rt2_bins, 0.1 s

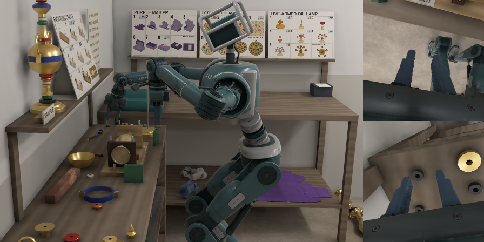R 606 -313 792, 23 0 -97, -97 -1 -23, 38. L 320 321 953, -1 0 -100, 0 -100 0, 26. Base. Camera 179 2103 1420, 3 -97 -25, -100 -3 1

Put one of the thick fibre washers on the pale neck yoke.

0 132 129 124 128 133 129 166 128 128 128 128 128 128 194 128 128 128
